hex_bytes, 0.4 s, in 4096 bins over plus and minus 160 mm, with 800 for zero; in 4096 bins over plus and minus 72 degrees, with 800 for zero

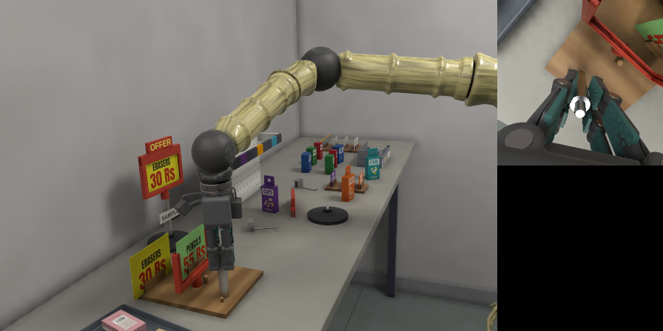R -81 440 883, 0 100 0, 2 0 100, 18. Base. Camera 539, -1 26 96, 100 6 0

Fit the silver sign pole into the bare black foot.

8038027A7800800800FFF800800800
